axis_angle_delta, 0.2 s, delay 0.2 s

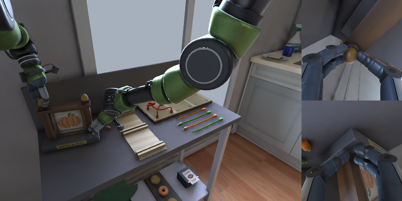R 586 15 46, 39 48 -79, -60 78 17, 6, tips 0 -12 145, 12 12 146, -12 11 146. L 661 175 193, 15 5 -99, -93 -33 -16, 15, tips 0 15 143, 12 -16 146, -12 -18 146. Base. Camera -40 125 518, 75 -46 -48, -52 -85 1

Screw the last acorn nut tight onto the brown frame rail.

right position: -0.2 -0.1 -0.8; rotation: -0.98 -0.01 -0.17 0.6; gripper: 1.0; thumb: 0.0 0.0 0.0; index: 0.0 0.5 0.4; middle: 0.0 0.0 0.0
left position: 0.1 0.3 0.0; rotation: 0.00 0.00 -1.00 42.3; gripper: 0.0; thumb: 0.0 -2.9 -1.6; index: 0.0 2.4 -1.1; middle: 0.0 2.7 -1.2
base: 0.0 0.0 0.0
